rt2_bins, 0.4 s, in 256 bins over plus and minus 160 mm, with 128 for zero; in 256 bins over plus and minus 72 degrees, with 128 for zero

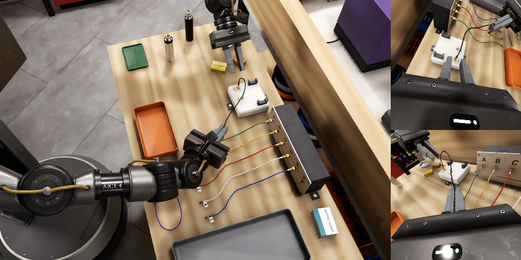R 648 242 879, 20 92 -34, 98 -21 0, 1. L 622 457 894, 49 -62 -62, -75 -66 6, 20. Camera 770 -270 1758, -19 47 -86, 94 35 -1

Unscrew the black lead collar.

0 128 128 128 128 128 128 255 132 122 115 129 123 113 209
